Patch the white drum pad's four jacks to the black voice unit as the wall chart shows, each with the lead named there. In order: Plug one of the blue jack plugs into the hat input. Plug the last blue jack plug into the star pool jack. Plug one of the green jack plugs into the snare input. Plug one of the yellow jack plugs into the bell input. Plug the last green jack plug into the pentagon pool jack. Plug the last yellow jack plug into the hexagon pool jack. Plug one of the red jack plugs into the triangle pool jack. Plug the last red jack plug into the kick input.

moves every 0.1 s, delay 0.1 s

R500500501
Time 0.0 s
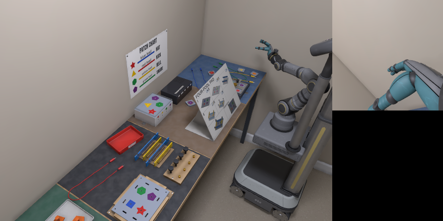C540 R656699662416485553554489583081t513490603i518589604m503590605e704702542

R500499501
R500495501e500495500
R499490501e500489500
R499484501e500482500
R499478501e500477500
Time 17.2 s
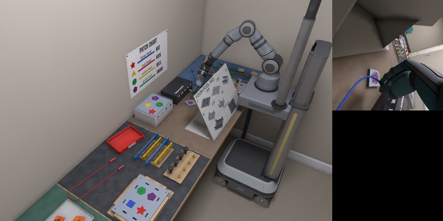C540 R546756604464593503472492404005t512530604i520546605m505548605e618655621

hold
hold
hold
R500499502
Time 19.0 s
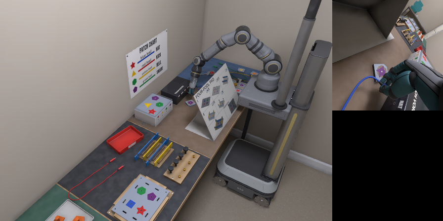C540 R542761606501599516456515412005t512530604i520546605m505548605e609659609

R495505502505507488500
hold
hold
R500500500501500499500
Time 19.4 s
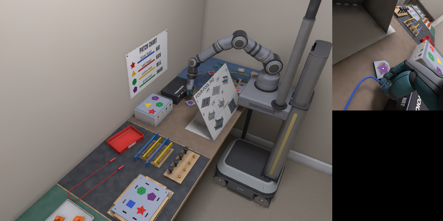C540 R541763606515597521452525416005t512530604i520546605m505548605e604664604

hold
hold
hold
R499500502499500500500
R497500503
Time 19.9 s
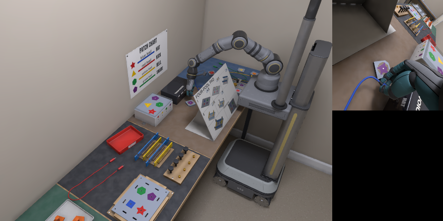C540 R541763606516596521453527416005t512530604i520546605m505548605e604665604

R495500504499501500500
R494499505
R494499505
R495499504
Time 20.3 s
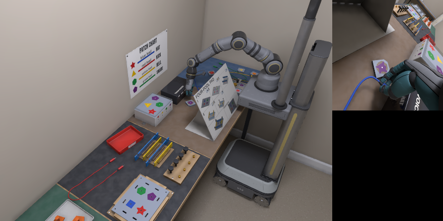C540 R540763607516597520452526416005t512530604i520546605m505548605e603666605

R496499504
R497499503
hold
hold
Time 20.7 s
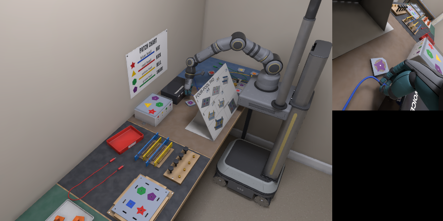C540 R538763608516597520452526416005t512530604i520546605m505548605e603667605

R499500501
hold
hold
hold
R499500502
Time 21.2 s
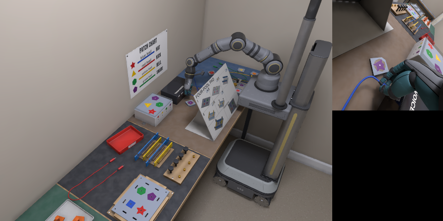C540 R537763608516597520452526416005t513530604i520546605m505548605e602667605

hold
hold
R499499502
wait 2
R503500499
R506500497
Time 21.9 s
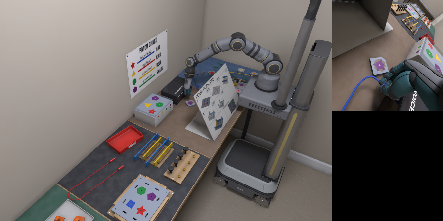C540 R537763608516597520452526416005t513530604i520546605m505548605e602668605

R507500497
hold
hold
hold
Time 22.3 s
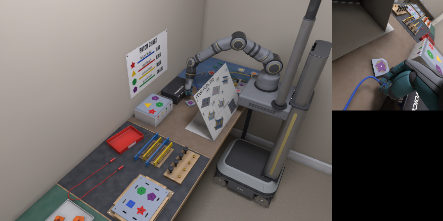C540 R539763607516597520452526416005t512530604i520546605m505548605e603666605

hold
R499499500498498497500
R499499500496497495500
R498499501
hold
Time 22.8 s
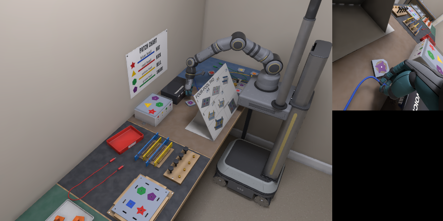C540 R539763607518596519454526415005t512530604i520546605m505548605e603667605

R498500502
R497500503500500499500
R497500503
R497499503
